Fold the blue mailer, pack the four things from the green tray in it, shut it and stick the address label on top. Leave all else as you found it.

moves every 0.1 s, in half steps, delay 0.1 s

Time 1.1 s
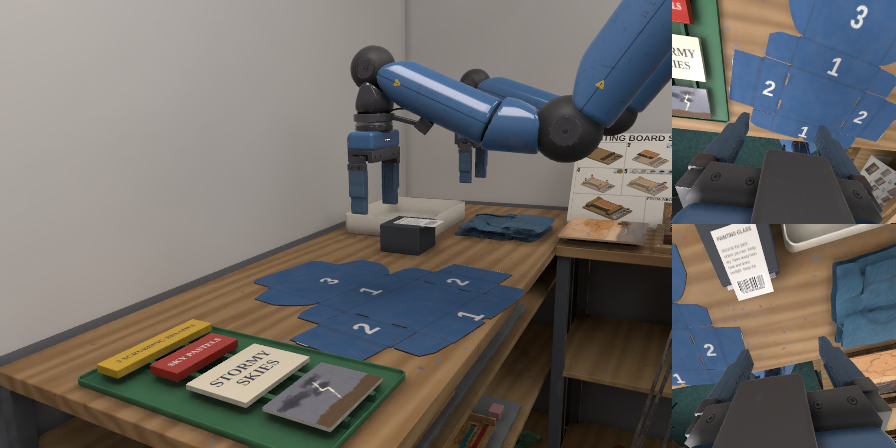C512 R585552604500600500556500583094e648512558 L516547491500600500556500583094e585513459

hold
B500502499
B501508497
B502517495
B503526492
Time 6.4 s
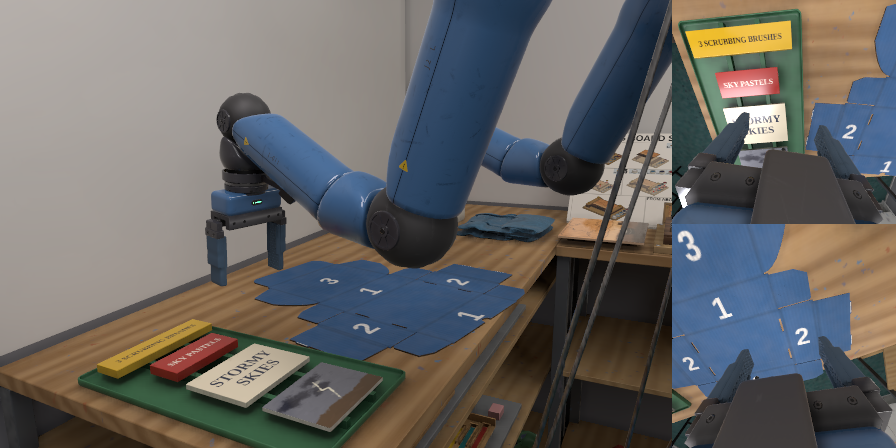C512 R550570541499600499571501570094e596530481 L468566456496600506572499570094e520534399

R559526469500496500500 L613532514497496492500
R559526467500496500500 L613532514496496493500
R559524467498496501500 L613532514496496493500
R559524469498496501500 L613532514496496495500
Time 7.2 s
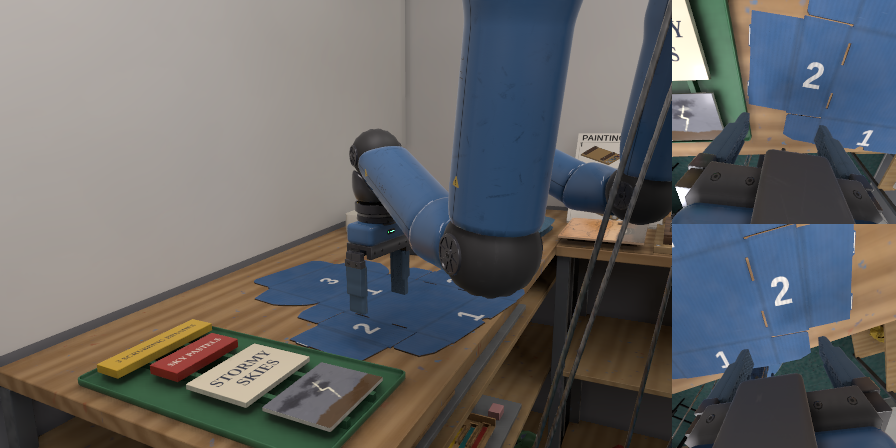C512 R576581527498600498567503574094e615538461 L519580462501600502567498574094e538538386

R538554476500492500500 L577558510502502499500
R520550485500492500500 L542554507502506499500
R506540494500492500500 L513542502501506497500
R500522500 L501524502
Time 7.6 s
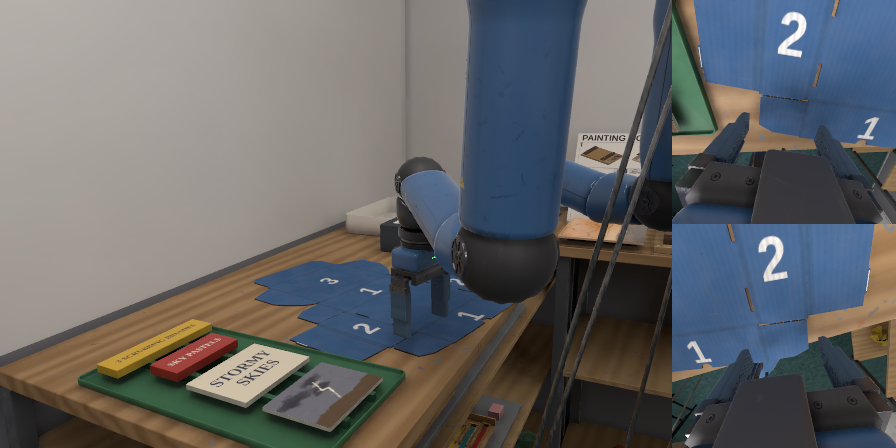C512 R584592522497600497562504579094e620539452 L533592464502600502569497572094e541539383

R500506500
hold
hold
hold
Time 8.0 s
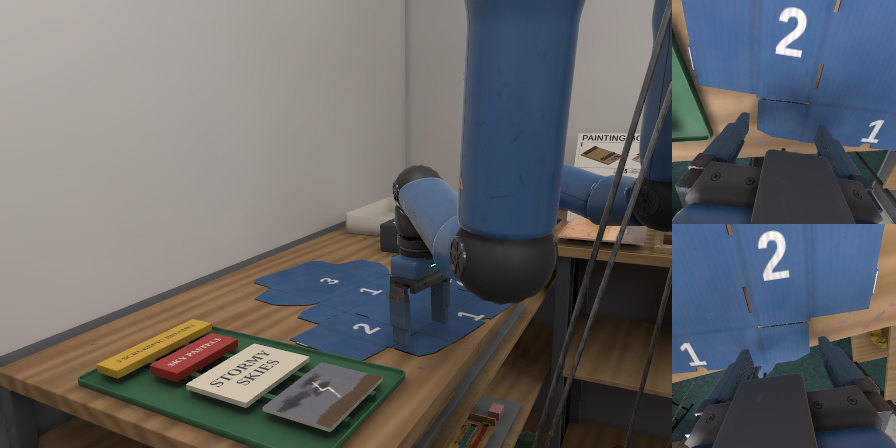C512 R584593522498600497562504579094e620539452 L532593464502600502569497572094e541539383

hold
R497512499 L502512499
R495526498 L502526499500502500500
R497528497 L502528499
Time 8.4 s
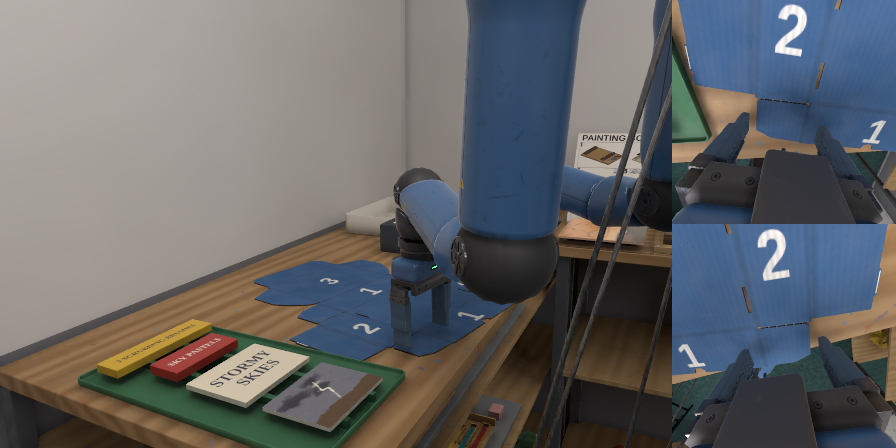C512 R583595522498600497562504579094e620539452 L533595464502600502569497572094e541539383

R499522498 L503522501
R496512493 L507512508
R489504487503500501500 L511504513503500503500
R490500489511500513500 L510500511513500513500
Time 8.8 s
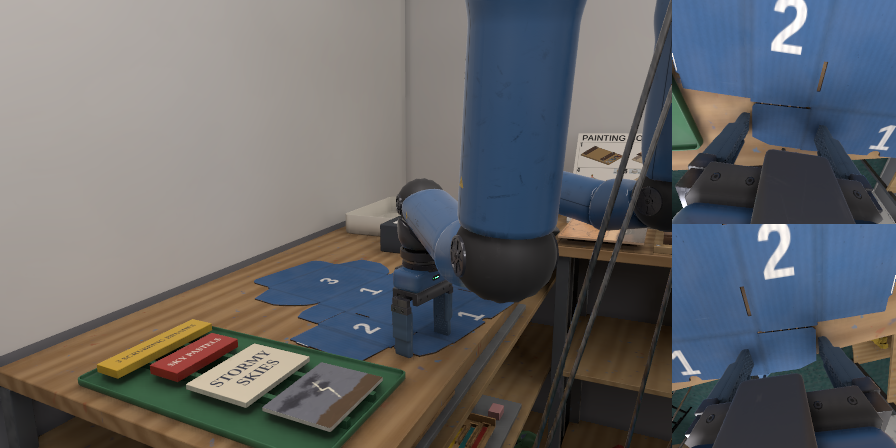C512 R582599521498600498562503579094e620539451 L534599465502600503570497571094e541539384

R494496494519502525500 L507496508522498522500
R493490492517504526500 L506490511523496524500
R490482489513506521500 L506482513518494517500
R487470486506506513500 L511466520513494508500
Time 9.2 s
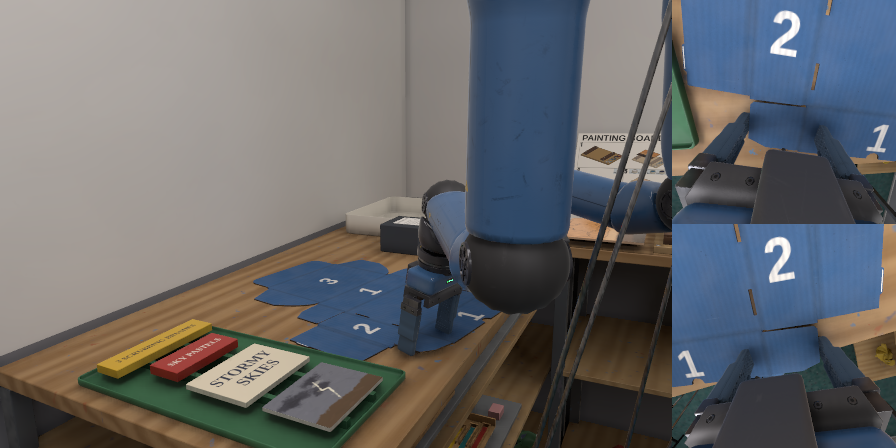C512 R581596521482597514564501577094e625538440 L534597465484598516568499574094e541539376

R480462479498504507500 L517456526509496501500
R473462469 L525454536505498496500
R468466462495500504492 L531458542504500494492
R468476462491498503500 L534470543506502492500
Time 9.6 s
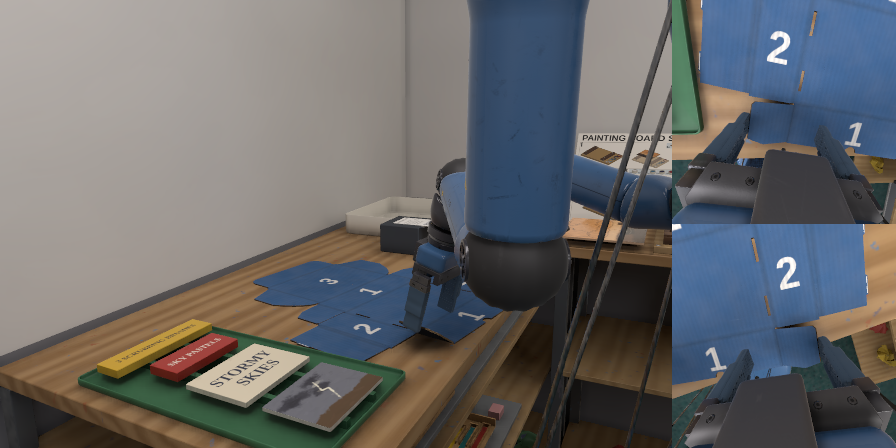C512 R578587517482597516566500575094e627538439 L537588468482597516565499576094e542539379

R474482473490498501474 L527480535503502490474
R481486481485500501500 L519486525502502487500
R486494484483500499464 L514494516501502483460
R486502484478498499500 L511502513501502478468
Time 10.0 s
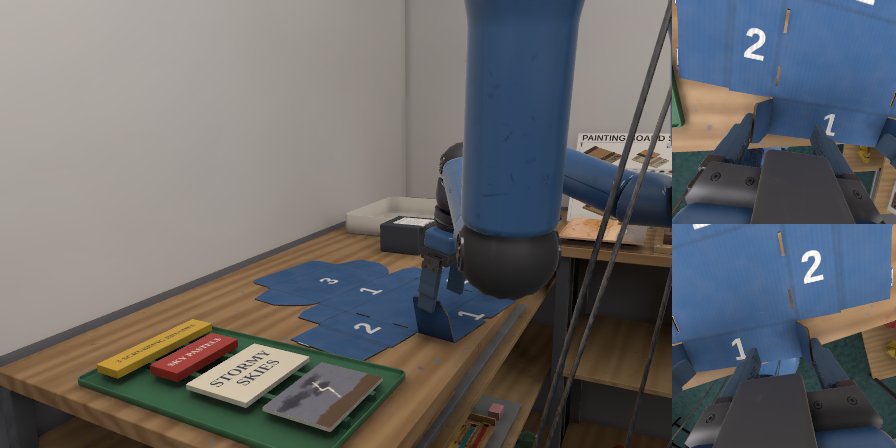C512 R573584511482598506566508575057e626538441 L542584476491598518566492575067e542538386

R485512482476496498479 L513510514502502476469
R485520482474496498500 L517520518502504474500
R483528481474498498500 L518530521502504474500
R482538479480498498500 L518538523502502480500
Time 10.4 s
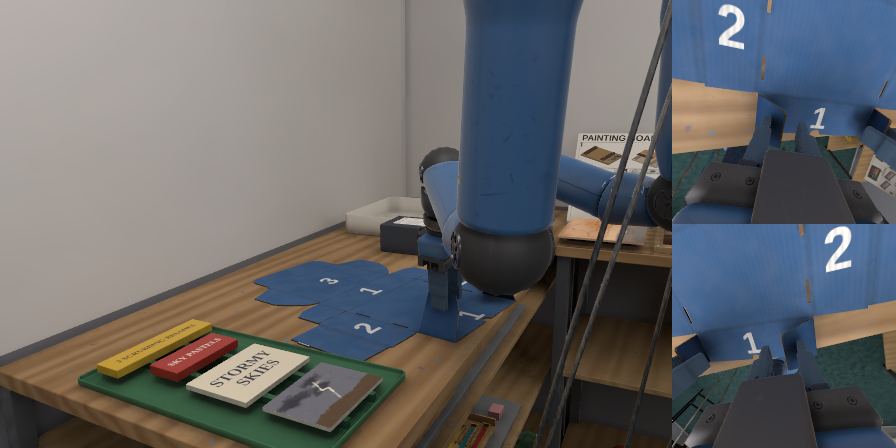C512 R570587507483598489564519574036e623539446 L545587479508598518565481574036e541538388

R482542479487498500500 L517542519502502487500
R489534485 L513534513
R496522493498500501500 L506522506
R499510496 L503510501502500499500
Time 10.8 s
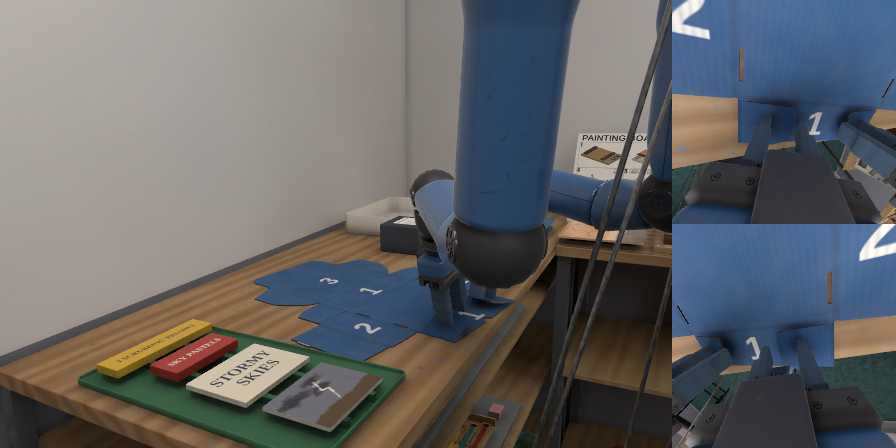C512 R567595504484597481564525573036e621539449 L548595483517597519564475573036e541538391

R499504498
hold
R499504498
R500502500 L500502500
R503488503500500500500 L499488498498500501500
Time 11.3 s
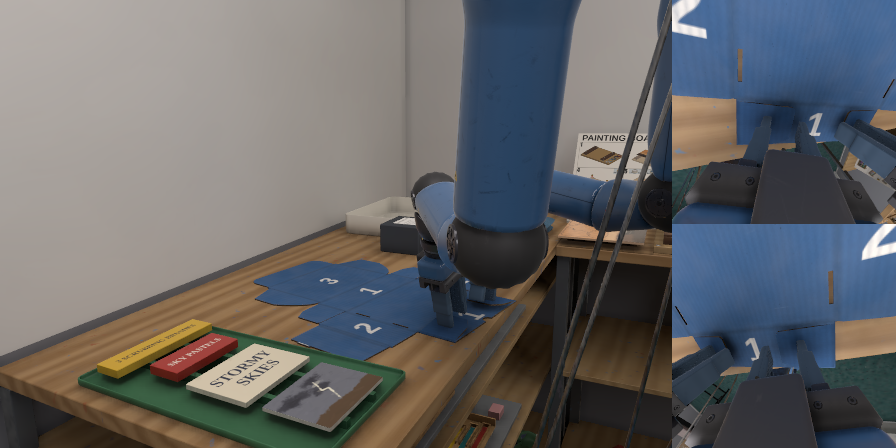C512 R566595504484597481564525573036e621539449 L549595483517597520564474573036e541538391

R508470510504498499513 L496468495497498503512
R512438523508498493500 L486438490492498507500
R510416537511500490527 L472416486487500511527
R490426563513500489500 L439426502487500511500
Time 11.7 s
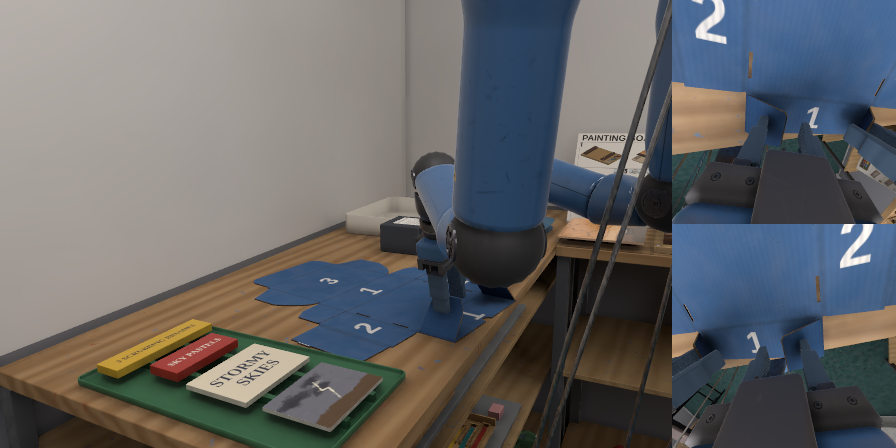C512 R568586508487598485564519574052e621539450 L546586481513598515564480574052e541538392

R465448588512500492516 L407448519490500508516
R451468603508500493500 L388468532492500507500
R446482607506500494509 L386482537492500507509
R442498604504500494500 L387496541494500506500
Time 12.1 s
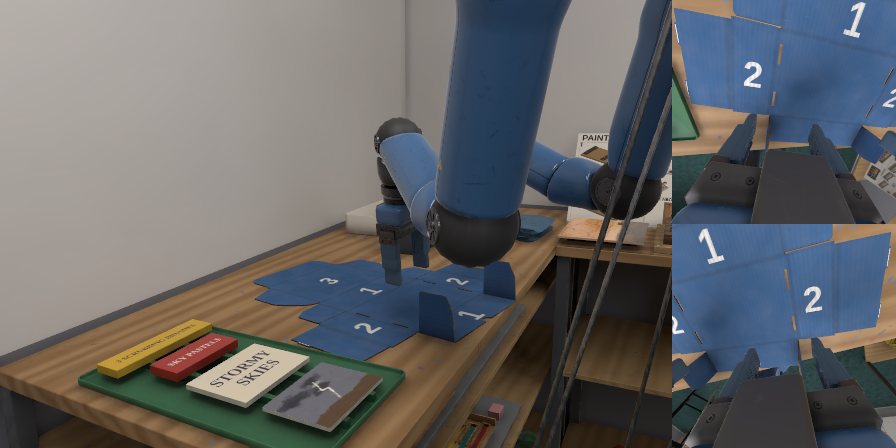C512 R559575530494600493565509576084e607536470 L523575487506600507565490575084e535534406

R441510600505500496506 L389510540494500506506
R440524597505500496500 L395524540
R440536590506498498504 L402536542497500503504
R449552574504496499500 L417552537497502503500
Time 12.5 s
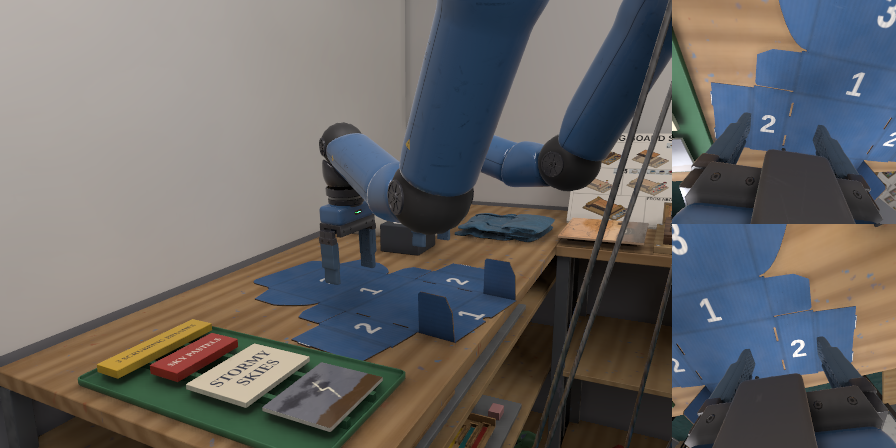C512 R548579550497600495565505576094e596528485 L502579495504600504565494575094e528529416

R461564558504494499500 L436564530499506504500
R479560530504494501500 L466558518501506504500
R494544506503494501500 L491542505501506502500
R502524495 L504522499
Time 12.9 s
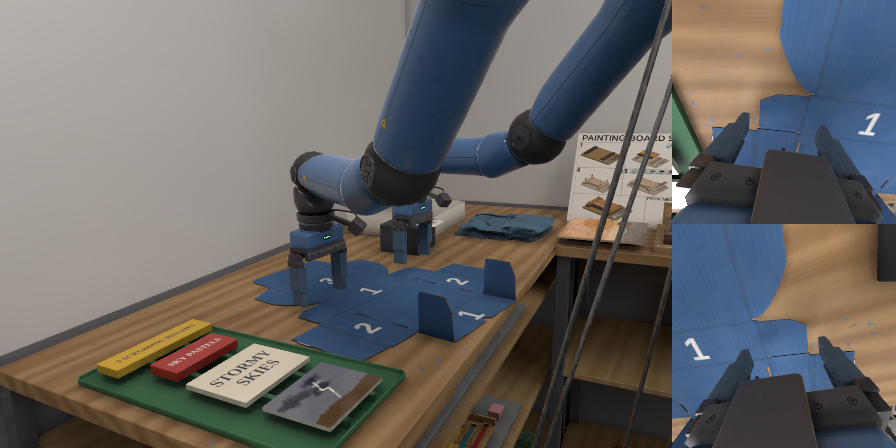C512 R541591560499600497562503579094e587518497 L490591501503600502568497573094e520522426

L506506498
hold
hold
hold
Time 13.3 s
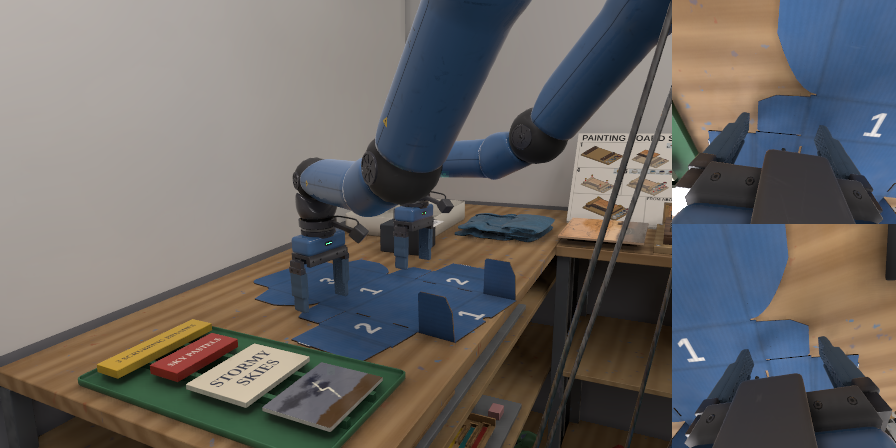C512 R541593559498600497561503579094e587518497 L491593500502600502569497572094e520521426

hold
R497514499 L501514502502500499500
R497526499501500502500 L501526504
R497528499 L501528502
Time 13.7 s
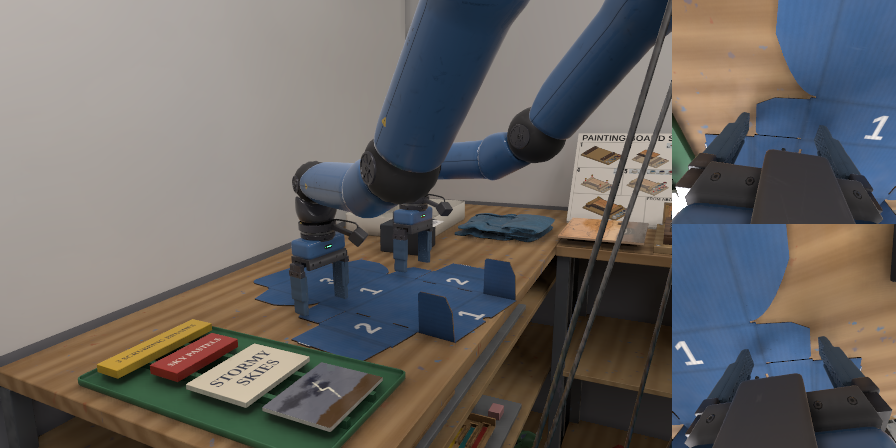C512 R541595560498600497561503579094e587518498 L491595501502600503569496572094e520521426

R499524496 L501522502
R493512492 L505512509
R489506487501500502500 L511504513503500503500
R490502491509500514500 L509502514513500513500
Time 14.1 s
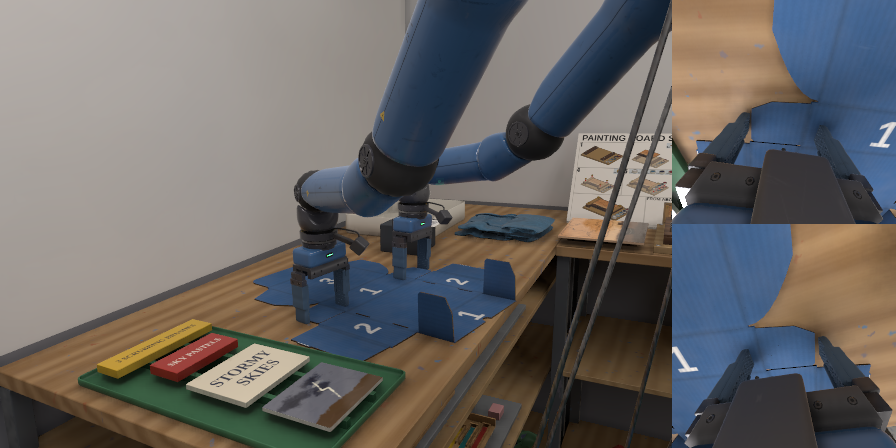C512 R540599558498600498561503579094e586517498 L491599502501600503569497572094e520519429

R492498496519500525500 L506498511522498522500
R493492492519504525500 L508490510523496524500
R492484490513506521500 L510482511519494519500
R487470486507506515500 L513468521513494508500
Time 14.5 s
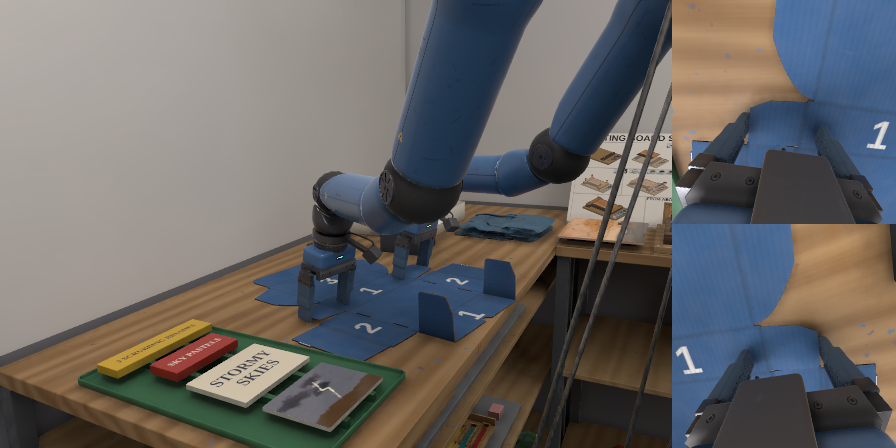C512 R539596558482597513563502578094e595527486 L492596502484597516567498575094e527527418

R481462481500504506500 L518458528506496500500
R476462472 L526454538
R472466467494500502494 L534460543505502496494
R471478465492500503500 L537472547504502494500
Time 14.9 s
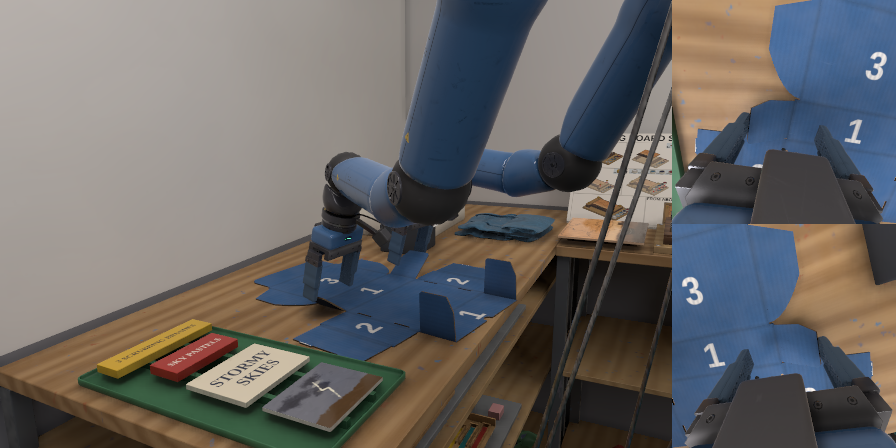C512 R536587555481597516565501576094e596529483 L495587506482597517564499576094e528527420

R476484474490498501475 L528482539504500492475
R481488481485498501500 L520486527502502487500
R486490484483498499460 L514492516501502483476
R487500481480498498471 L513500513503502478500
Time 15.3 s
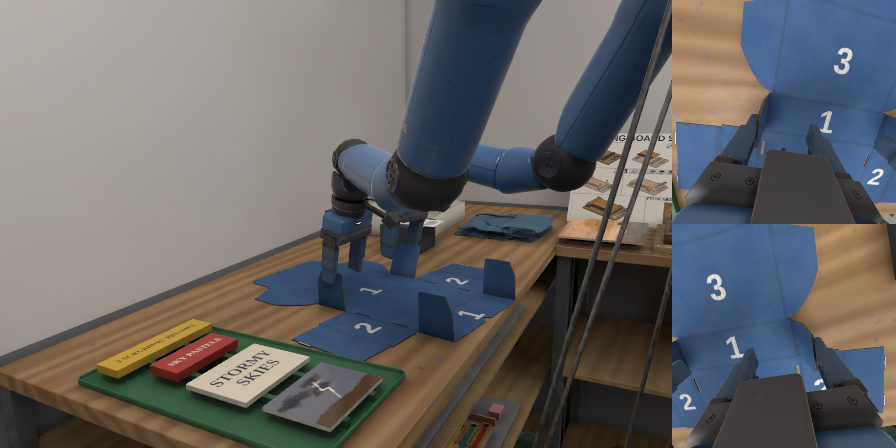C512 R532584550481598507565507576073e594528483 L501584514489598518565494576062e528524425

R487510481476498498471 L513508514502502476481
R485520480473498496500 L517520518502502474500
R483530481473496496500 L516530522502504474500
R482538479478496499500 L517538524504504480500
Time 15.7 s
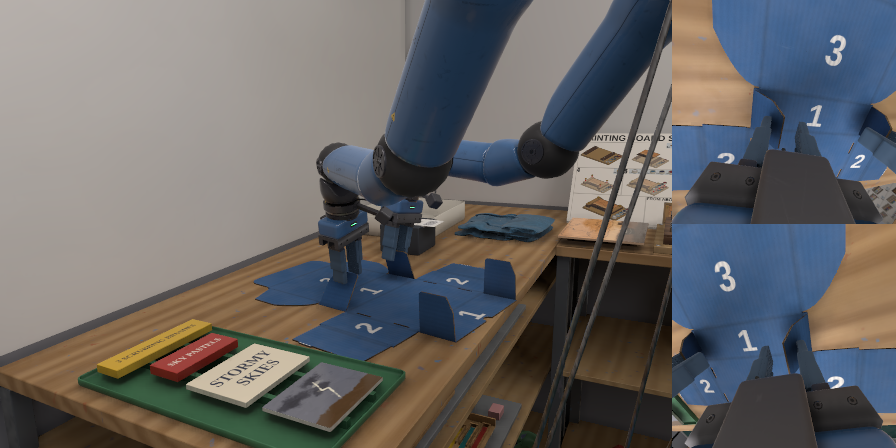C512 R528587546483598489564519575037e589524489 L504587517508598519564480575036e524520430

R483542481485498501500 L518540523504502486500
R489534485 L513534514
R493522492 L506522506
R498510494 L504510501
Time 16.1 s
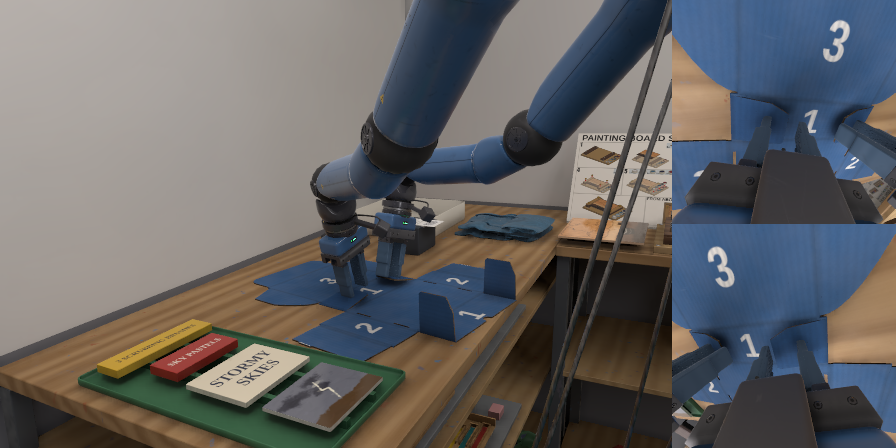C512 R525595542484597480563526574037e584518494 L507595521517597520563474574036e521512438

hold
L502506499
hold
R500502500 L502502499
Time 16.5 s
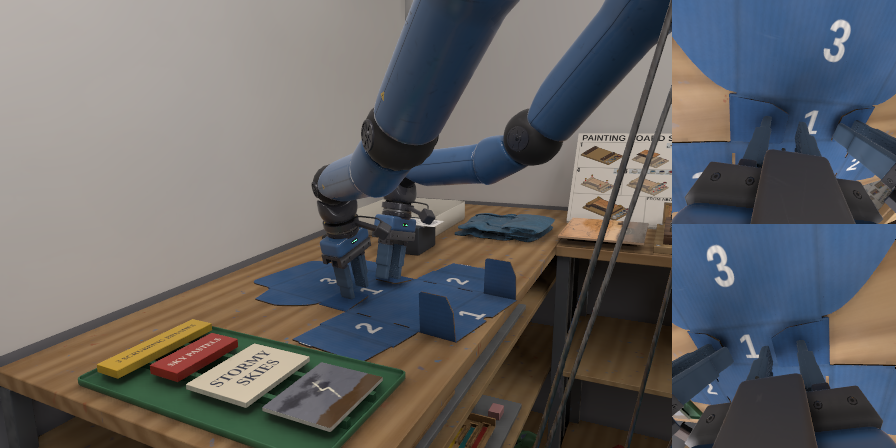C512 R525596542484597481562525574037e584519494 L507595521516597520563474573036e521512438

R501488502500500500500 L498490494498500501500
R504468505503500497513 L491470486496500501513
R513436513508500493500 L485438475492500507500
R529416516513500489532 L484416459489500510532
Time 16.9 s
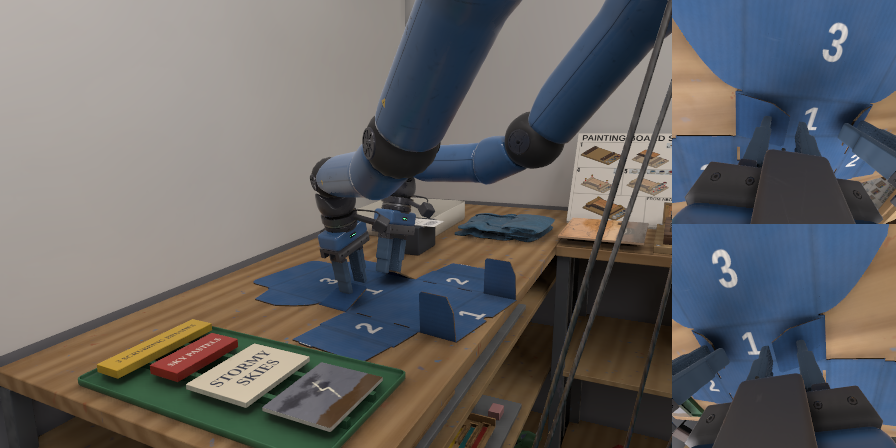C512 R526591543485597482563523574037e585520493 L506591519515597518563477574036e522514436

R561426513513500489500 L493426430489500510500
R593450513509500490535 L501450404488498508540
R611472517508500493500 L504472387488498508527
R620490523508500493514 L500490382490500508520
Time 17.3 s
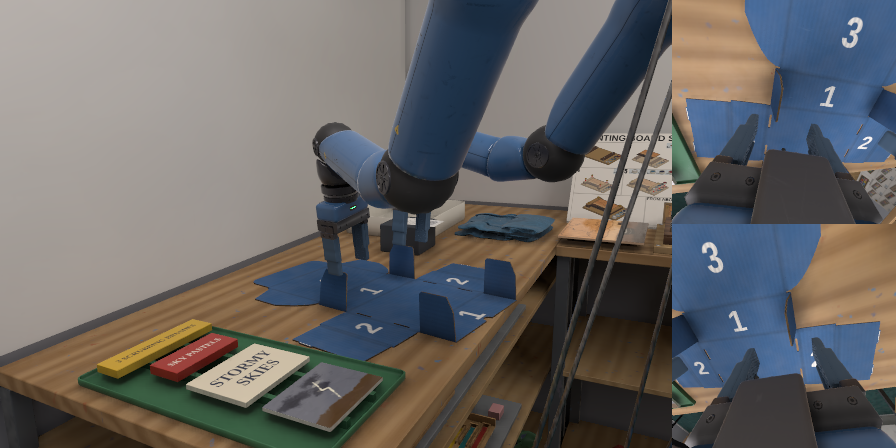C512 R541576546492599491564512576082e591525488 L504576503508599510564488576077e525524424

R618512530506500494500 L493512380491500505500
R610530537506500494504 L483530383493500504504
R597548537504498494500 L479550395495502504500
R579562534503496497500 L479562414495506504500
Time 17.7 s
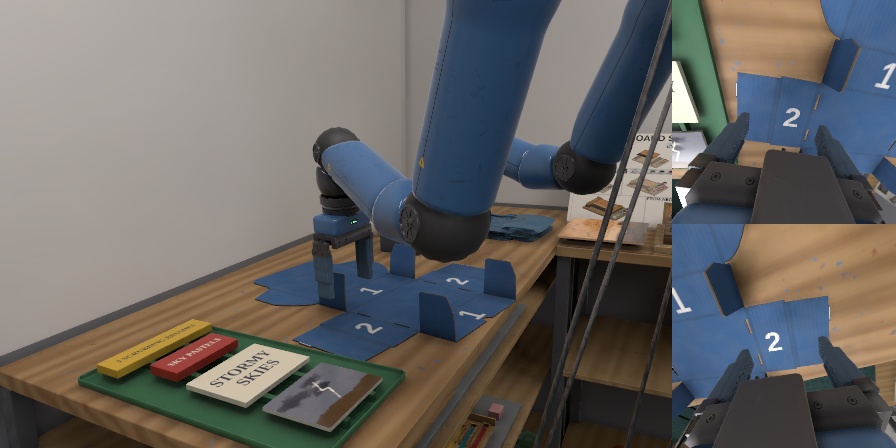C512 R566580553496600496564505576094e603530484 L502580477503600505565494576094e530534404

R549556521501494497500 L489556449496506501500
R520544508502492499500 L497544480498506501500
R503526503 L501526496
R500508500 L500508500500502500500
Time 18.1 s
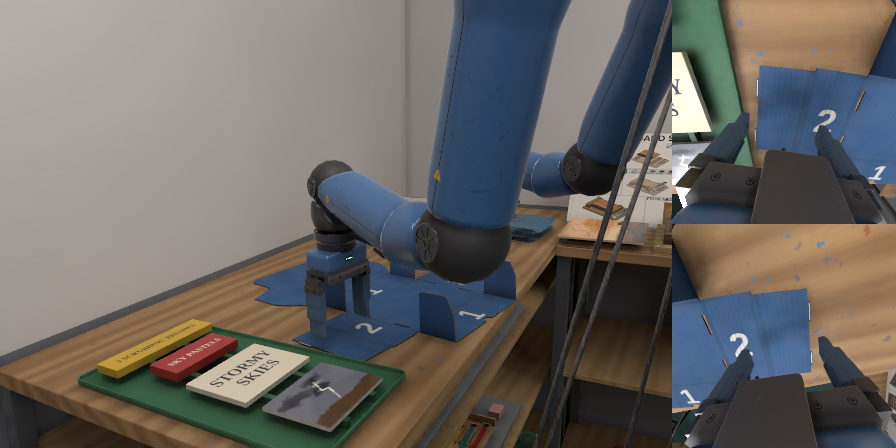C512 R575592557497600497561504580094e607531484 L500592468502600503568496573094e533537394

hold
hold
hold
hold
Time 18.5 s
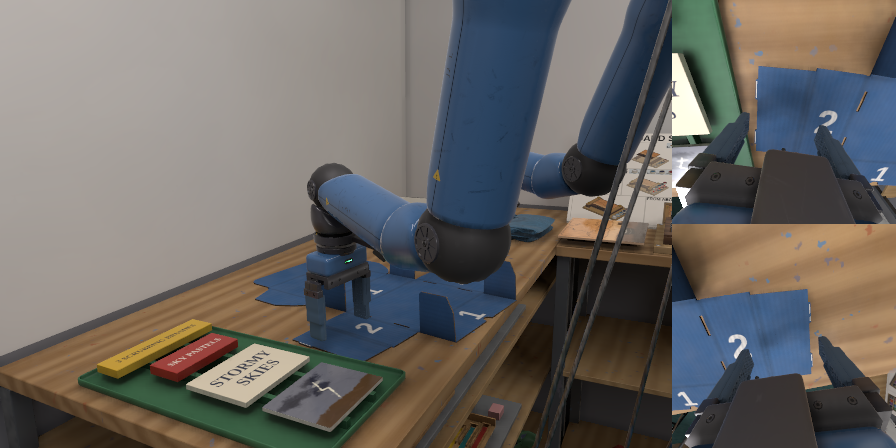C512 R575592557497600497561504580094e607531484 L500592468503600503568496573094e533537394

R500518500 L502518499
R499536498499498498500 L502534499
R499534498 L502534499
R497524499 L503524501
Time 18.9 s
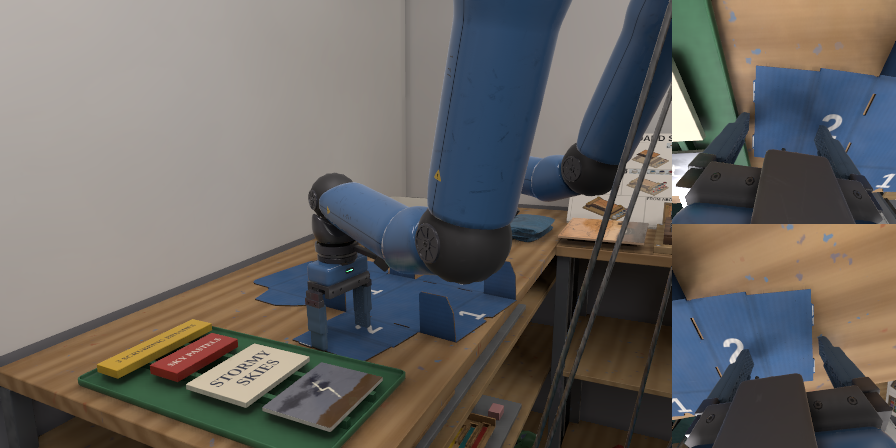C512 R575597557498600497560504580094e606531485 L500597468503600503568496573094e533537394

R494512494 L506512506
R491504486501500504500 L511504513501500504500
R492500488509500514500 L511500513511498513500
R494496494519502525500 L505496509522498522500
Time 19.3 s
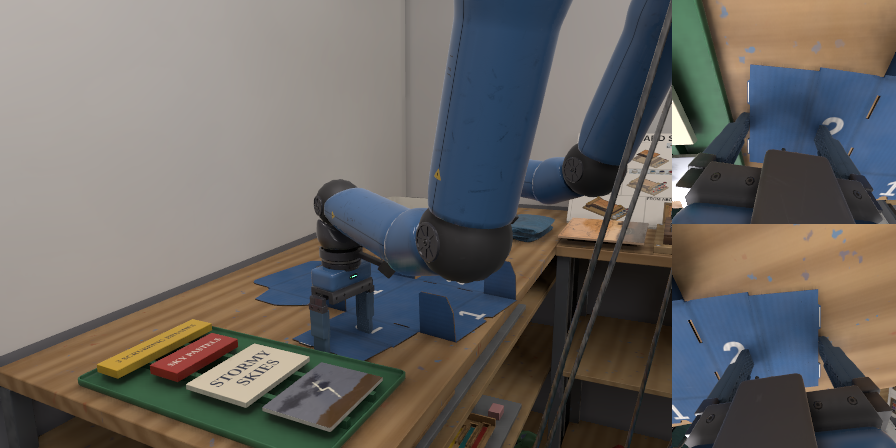C512 R574598556496600500560502580094e606531484 L501598469499600503568498573094e533537395

R493488492517504526500 L506488511523496524500
R492480488512506521500 L508478510519494519500
R487468487505506513500 L510464516513494508500
R483460482500504506500 L511456520506496500500
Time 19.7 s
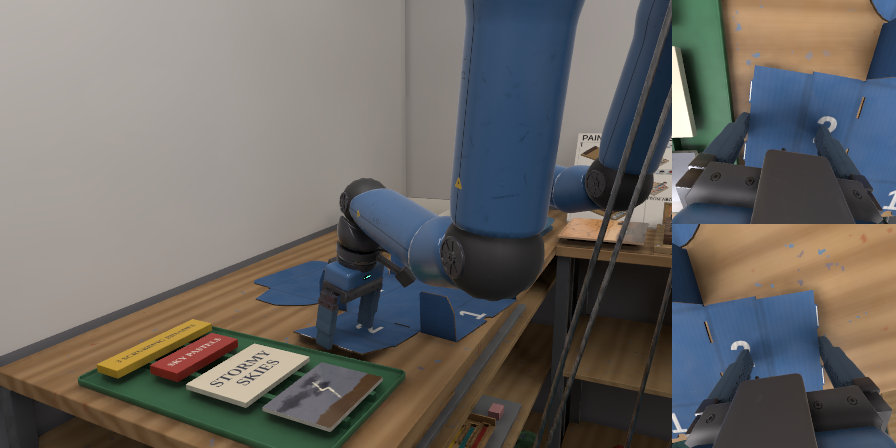C512 R573595555481597514563501578094e612535473 L501595469483597516566499576094e538538385

R480454479497502503500 L513450525504498499500
R477450476 L518446528
R475442470 L524438532
R471438464496498501500 L529434536501502497500
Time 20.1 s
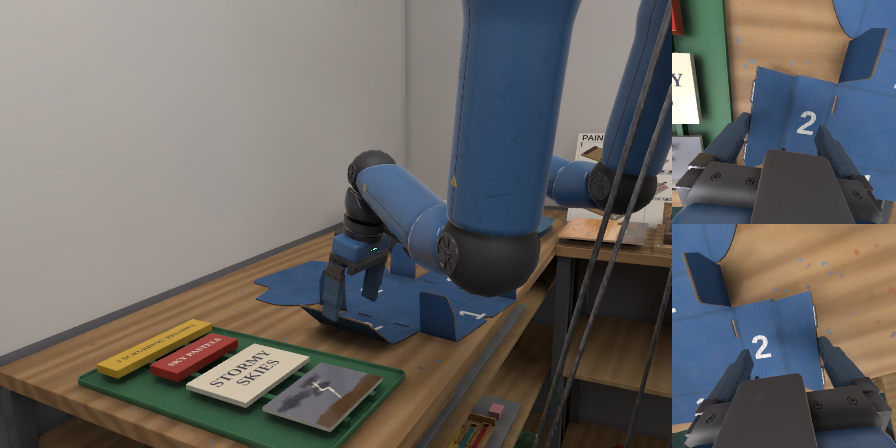C512 R569582551480597514565502576094e612536470 L505582475483597517564498577094e538538389

R466438457495498498500 L535436541498502494500
R460442452492500494489 L540442548497500491489
R458452451487500492500 L543450551495500487500
R457462449485498493469 L543460551494502483469
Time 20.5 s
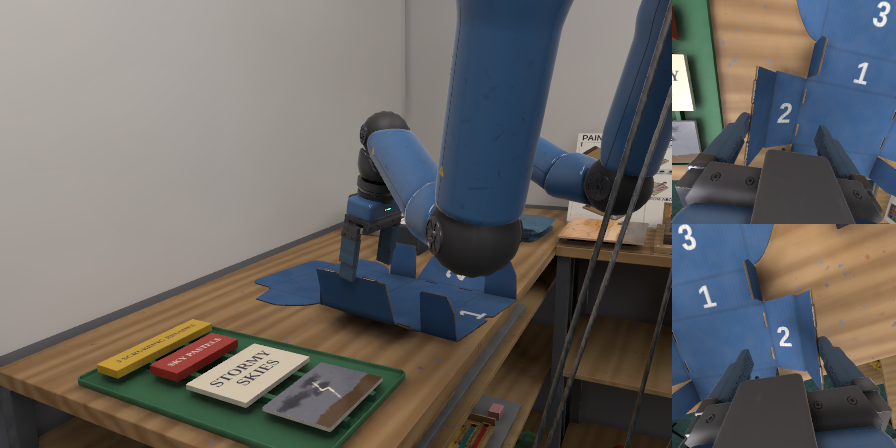C512 R562570542483598510565503576094e610536469 L512571483487598515564496577094e537536397

R457472449485498499500 L543472551497502478500
R457484449482498504460 L543482553502502474460
R456500445476498510460 L546498554511504469467
R455512443472500516463 L544512555516502467476
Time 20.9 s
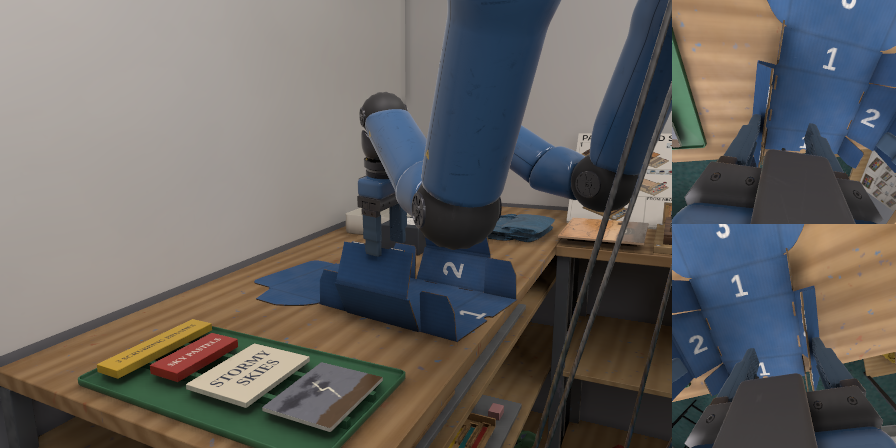C512 R552565531484599497563513576070e606535471 L522565495505599514564486576057e535532411

R462518452471500514500 L537518547519500475500
R471518465474498511500 L529518535518500483500
R485510482485498505500 L517512518
R496504495 L506504504503500497500
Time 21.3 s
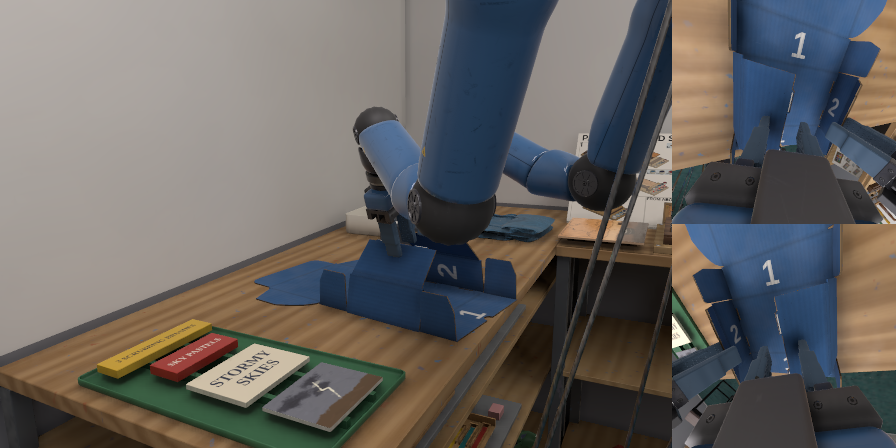C512 R544569521475594478561533572040e605535472 L529569503521594525560467572040e534531412

L501500502502500499500
R500500500
R501498502 L499498496
R510494511506502500500 L489494487495500504500
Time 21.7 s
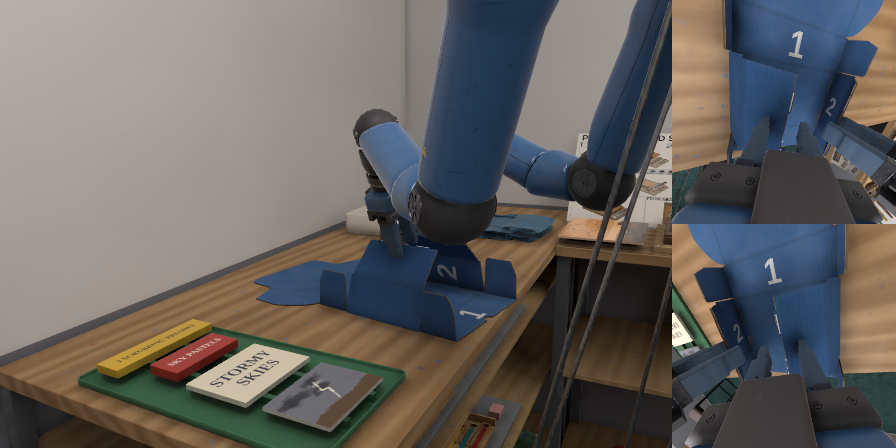C512 R544569521475594477561533572040e604535472 L530569504522594526560466572040e534531412

R522490526514502497500 L476490474490502508500
R543486551522502490500 L455484450484502514500
R560482570529502486500 L439482426479500520500
R568478576530502483500 L439474419486498522500
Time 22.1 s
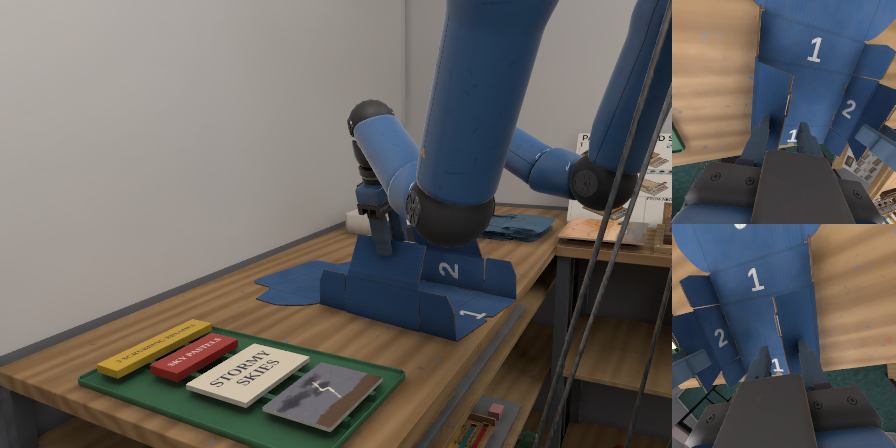C512 R551566530480597490563521575040e605535472 L522566495514598517563478574040e533532411

R565474567530498483505 L453468423495502523494
R534468526527480491500 L492468439505522521500
R498466482523462499511 L534472457513544519488
R474480460515448501500 L550484468510558516500
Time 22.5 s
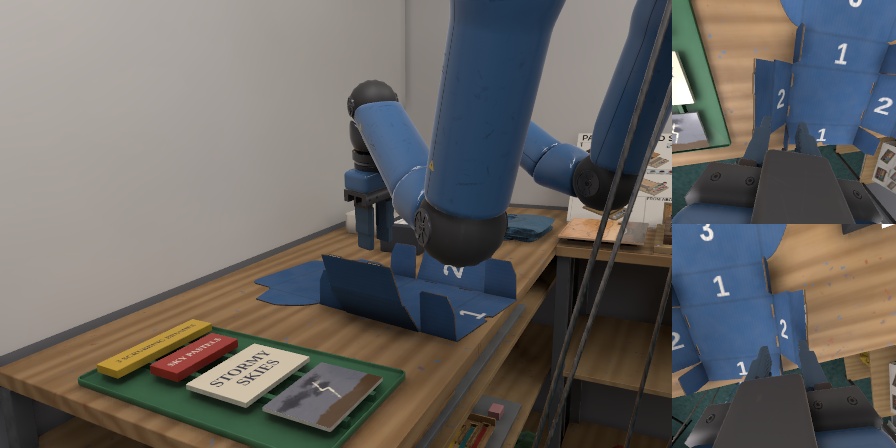C512 R561560539487599509556500583040e607535473 L516560481500599517574489567029e534535402

R462498456506440500513 L552500472503562514494
R458508457502438499500 L550508474500564513500
R459512459500436500506 L549508477499564511493
R459510459500436500500 L551508476499564511500
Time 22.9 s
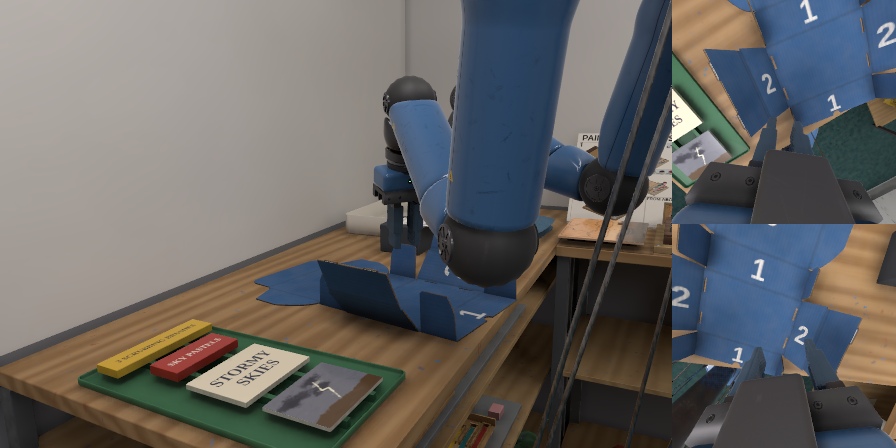C512 R553560529483598507514495599063e607536468 L528560474499598520597496524016e539537392

R460508457502438499507 L550508474499564511494
R462508456503438501500 L550506472499562511500
R462508456501436502506 L552506472499562511500
R460512457501436502500 L552510472497564510500
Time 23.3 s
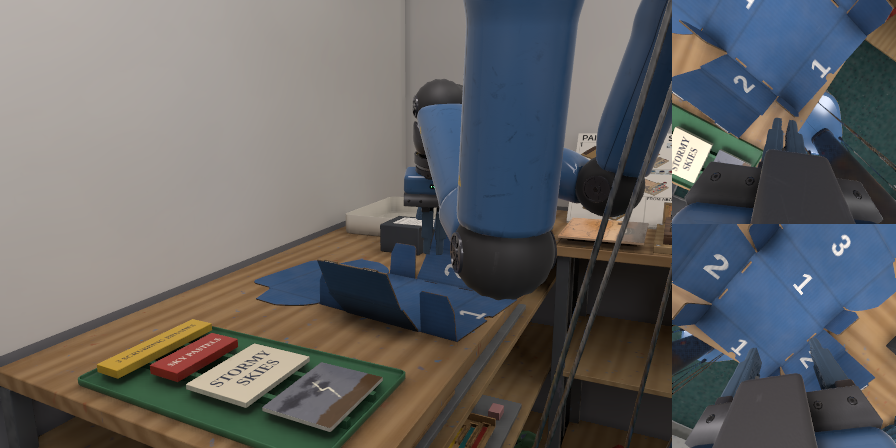C512 R543562519481598499459494591076e605536467 L541561468500598521595506470008e541539384

R461522459500438500504 L549520475492562509492
R467550465494446494500 L538548481481548506500
R476580472490458491500 L527570487470530504500
R487596486494476494500 L515564493475514502500
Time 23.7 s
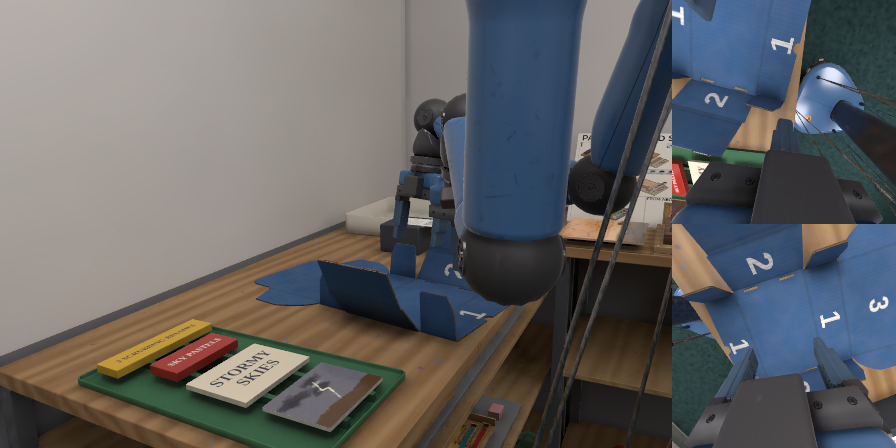C512 R536571511486599489428498570080e602535467 L549569463501600510579506439000e542539382

R497596497 L505544496485504501500
R502572499 L501520497
R502542499 L502504499
R502518499
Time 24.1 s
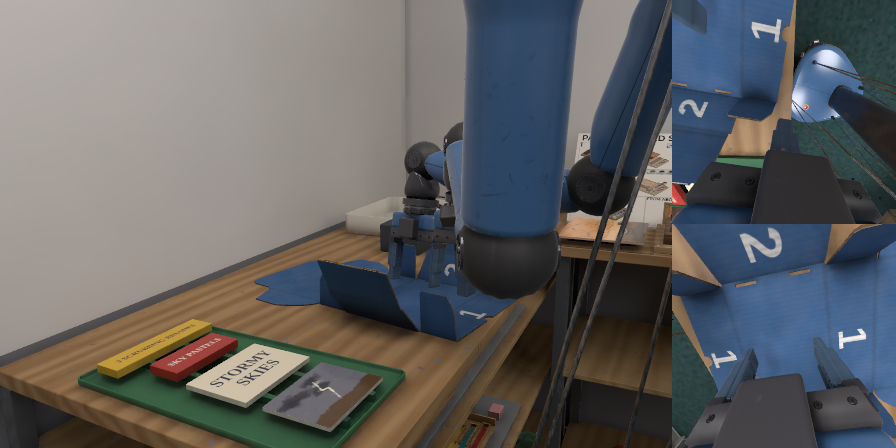C512 R535590510489598486424501564080e602535466 L550577463500600500576500435000e542538385

hold
hold
hold
R501512502 L500514500
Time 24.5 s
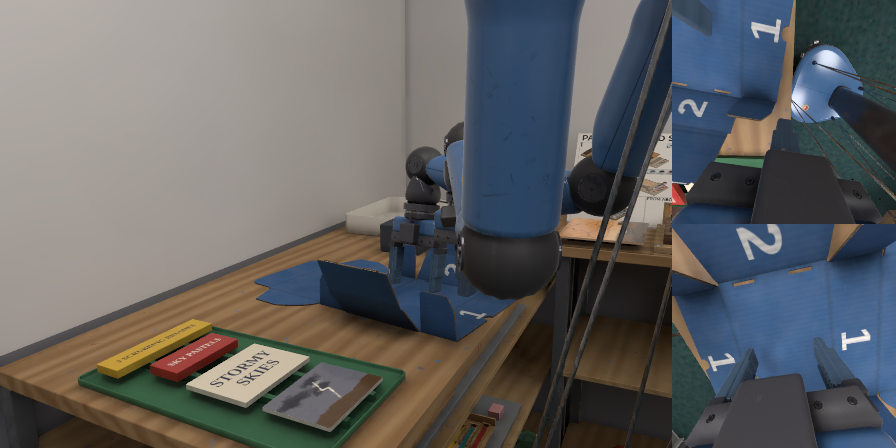C512 R535590510489598487424500565080e602536466 L550577463500600500576500435000e542538385

R501524502 L499532503
R501534502500498500500 L496546508
R501540502 L493546511
R501536502 L486524515
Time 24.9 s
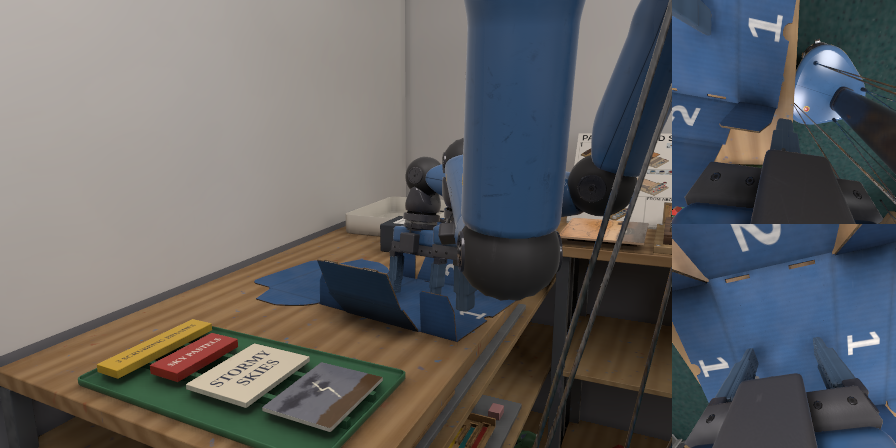C512 R535598511489598486423500564080e602535466 L549586464500600500576500436000e542538385

R500524500 L477496520
R502526499 L469478526
L461470534
R502526499 L453472541
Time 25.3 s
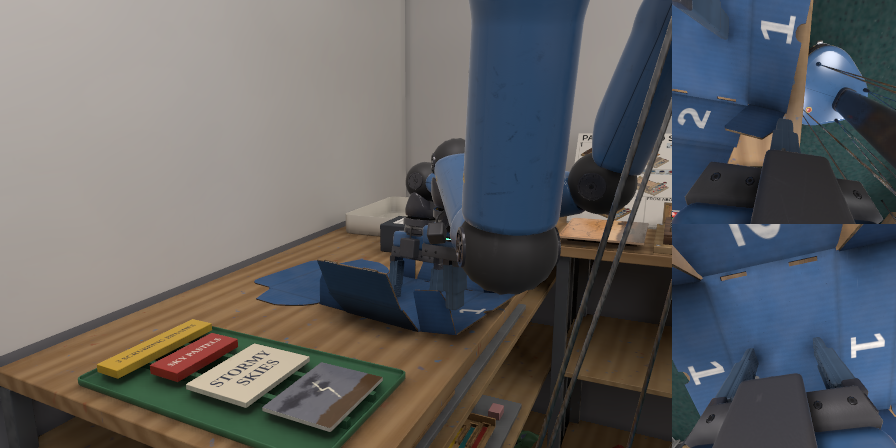C512 R535598511489599487423500564080e601535467 L545583467500600500576500435000e542538388

L450480545
L448490545
L448500545
L450512545
